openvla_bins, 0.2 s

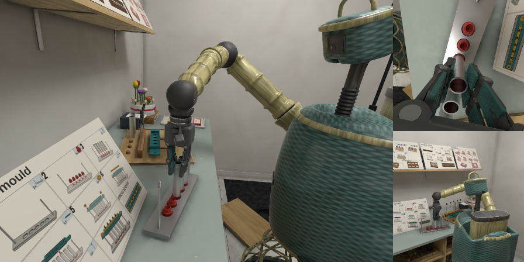R -59 117 672, -8 94 34, -97 -16 20, 22. Base. Camera 474, 8 -93 -35

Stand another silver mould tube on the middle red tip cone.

128 128 128 128 128 128 29 128 128 128
